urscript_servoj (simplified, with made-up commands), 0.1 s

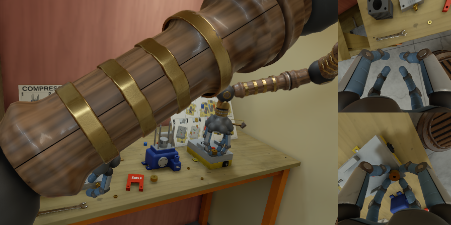R joints 65 71 -116 106 63 -72 -38, 574 -332 89, 0 0 -100, 4 100 0, 41, tips 0 -30 179, 30 0 179, 0 30 179, -30 0 179. L joints 87 63 -119 131 -152 79 -19, 531 346 164, 40 10 -91, 27 -96 2, 43, tips 0 31 178, 31 0 179, 0 -31 179, -31 0 179. Torso joints 618. Camera -85 634 601, 69 -66 -29, -66 -74 11
right: servoj([1.1370, 1.2317, -2.0184, 1.8466, 1.0981, -1.2609, -0.6634])
right: rq_move(202)
right: set_thumb([0.000, -0.030, 0.179])
right: set_index([0.030, 0.000, 0.179])
right: set_middle([0.000, 0.030, 0.179])
right: set_ring([-0.030, 0.000, 0.179])
left: servoj([1.5150, 1.0927, -2.0797, 2.2945, -2.6446, 1.3834, -0.3345])
left: rq_move(199)
left: set_thumb([0.000, 0.031, 0.178])
left: set_index([0.031, 0.000, 0.179])
left: set_middle([0.000, -0.031, 0.179])
left: set_ring([-0.031, 0.000, 0.179])
set_torso([0.618])

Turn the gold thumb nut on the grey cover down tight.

right: servoj([1.1041, 1.2949, -2.0669, 1.8451, 1.1402, -1.1926, -1.0673])
right: rq_move(203)
right: set_thumb([0.000, -0.029, 0.178])
right: set_index([0.030, -0.001, 0.178])
right: set_middle([0.000, 0.030, 0.178])
right: set_ring([-0.029, 0.001, 0.178])
left: set_thumb([0.000, 0.031, 0.179])
left: set_index([0.032, 0.000, 0.179])
left: set_middle([0.000, -0.032, 0.179])
